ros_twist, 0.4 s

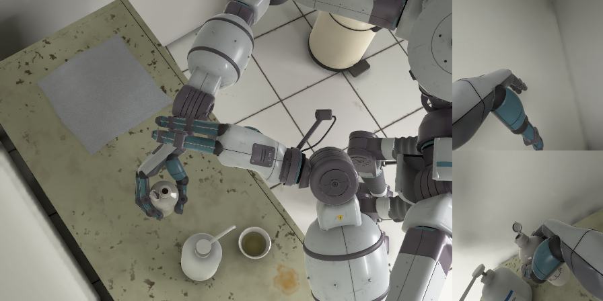R 719 359 136, -39 84 -38, 90 43 0, 26, tips 20 33 151, 31 80 153, 6 80 153. L 685 322 546, 80 -25 -54, -60 -30 -74, 119, tips 21 14 152, 30 -128 154, 6 -130 155. Camera 644 734 1565, -2 -36 -93, -98 -16 9

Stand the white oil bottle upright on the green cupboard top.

right_twist: {linear: {x: 0.140, y: 0.062, z: -0.042}, angular: {x: 0.19, y: 0.09, z: 0.18}}
right_gripper: {position: 0.012}
right_thumb: {thumb_x: 0.000, thumb_y: 0.000, thumb_z: 0.000}
right_index: {index_x: 0.000, index_y: 0.000, index_z: 0.000}
right_middle: {middle_x: 0.000, middle_y: 0.000, middle_z: 0.000}
left_twist: {linear: {x: 0.000, y: 0.001, z: 0.000}, angular: {x: 0.00, y: 0.00, z: 0.00}}
left_gripper: {position: 0.118}
left_thumb: {thumb_x: 0.000, thumb_y: 0.000, thumb_z: 0.000}
left_index: {index_x: 0.000, index_y: 0.000, index_z: 0.000}
left_middle: {middle_x: 0.000, middle_y: 0.000, middle_z: 0.000}
